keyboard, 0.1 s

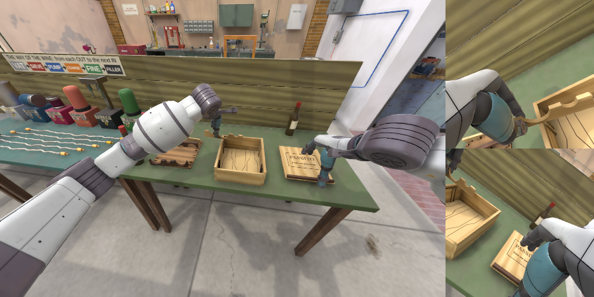R 323 382 369, 1 99 11, 6 -11 99, 119, tips 21 -14 152, 30 130 154, 6 130 155. L -33 412 625, 0 100 6, -2 5 -100, 0, tips 22 -47 153, 25 -69 155, 9 -56 78. Base. Camera 554, 0 63 77, 100 0 0

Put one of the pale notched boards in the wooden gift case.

L> d20 f1 q1
